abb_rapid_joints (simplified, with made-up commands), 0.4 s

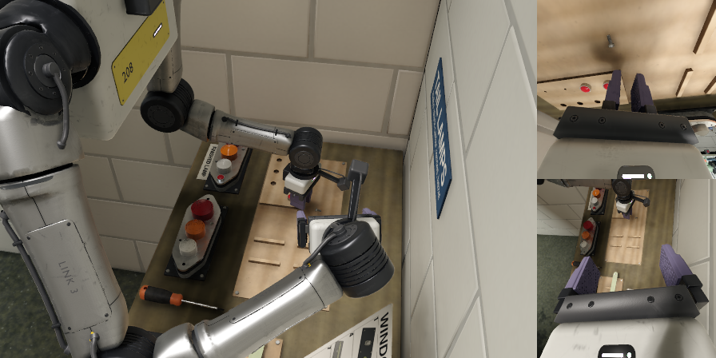R joints 20 30 -27 110 -91 85 -61, 407 -102 379, -21 80 -56, 97 25 -1, 94. L joints -11 0 2 91 0 -82 -21, 308 246 50, -4 0 -100, -33 -95 2, 19. Torso joints 692. Camera 423 -656 1010, -15 70 -70, 98 20 -1
T_ROB_R: MoveAbsJ [19.7,29.7,-27.5,109.8,-91.3,85.5,-60.6], v10, fine, tool0;
T_ROB_R: g_MoveTo 94.0;
T_ROB_L: MoveAbsJ [-10.8,0.1,1.9,90.5,0.5,-82.1,-21.0], v10, fine, tool0;
T_ROB_L: g_MoveTo 19.2;
Set_torso [692.0];

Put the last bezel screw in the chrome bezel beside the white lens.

T_ROB_L: MoveAbsJ [-7.8,-3.4,8.0,87.6,-2.2,-80.7,-9.3], v80, fine, tool0;
